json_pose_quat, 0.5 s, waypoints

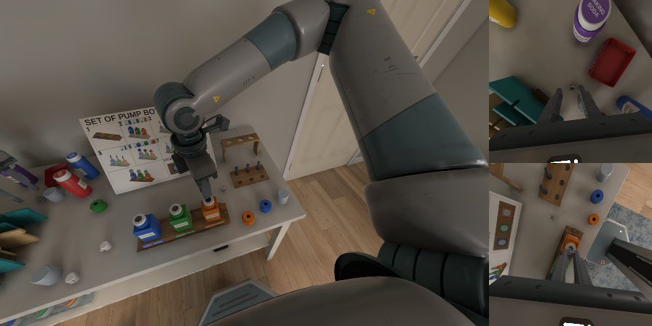R 434 -2 979, 0 0 -100, -97 -25 0, 15. L 716 631 858, 0 0 -100, 81 -58 0, 42. Base. Camera 154 -23 1383, 64 -22 -74, -32 -95 1
{"right": {"position": [0.434, -0.002, 0.979], "rotation": [0.001, 0.790, -0.614, 0.000], "gripper": 0.015}, "left": {"position": [0.716, 0.631, 0.858], "rotation": [0.000, 0.890, 0.456, -0.003], "gripper": 0.042}, "base": [0.000, 0.000, 0.000]}

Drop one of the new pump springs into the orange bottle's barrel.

{"right": {"position": [0.434, -0.002, 0.956], "gripper": 0.013}, "left": {"position": [0.716, 0.630, 0.858], "rotation": [0.000, 0.891, 0.454, -0.003]}}
